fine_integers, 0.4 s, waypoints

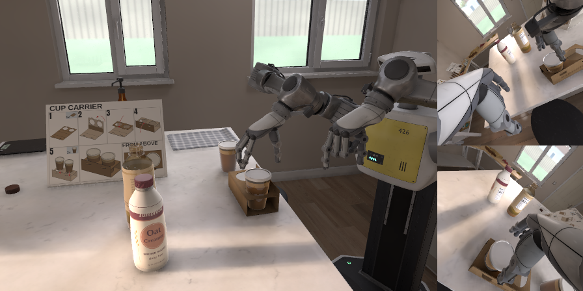R 673 -105 155, 0 0 -100, 93 -36 0, 98, tips 9 -5 134, 25 110 136, 6 108 135, -11 108 131. L 609 119 217, 0 0 -100, -95 30 0, 53, tips 11 -3 134, 16 -98 136, 7 -47 80, -11 -44 71. Base. Camera 1289 545 540, -54 -76 -35, -81 58 -1
67327,-10525,15461,25934,17699,36,9773,948,-516,13379,2459,11003,13562,647,10751,13545,-1147,10805,13144,60889,11942,21719,18560,-25328,-36,5292,1088,-346,13382,1616,-9829,13568,682,-4688,7987,-1057,-4371,7100,0,0,0

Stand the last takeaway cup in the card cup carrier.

64654,-15989,19461,26834,16293,41,10370,849,-1010,13280,2502,11307,13431,647,11247,13545,-1148,11294,13144,60799,11901,21819,18561,-25330,-54,5268,1054,-442,13371,1564,-9845,13488,684,-4689,7952,-1054,-4370,7019,-11,-25,0
